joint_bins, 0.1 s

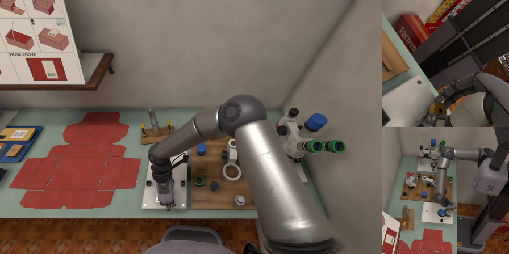R joints 103 -12 45 95 -31 -57 -127, 252 91 48, 0 0 -100, -97 -22 0, 15, tips 14 25 105, 20 51 105, 5 53 105, -8 34 53. Torso joints 820. Base. Camera 125 5 683, 59 5 -81, 8 -100 0

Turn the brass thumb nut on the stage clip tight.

129 137 126 136 135 144 143 0 128 128 128 128 128 128 128 128 128 128 128 127 128 128 128 128
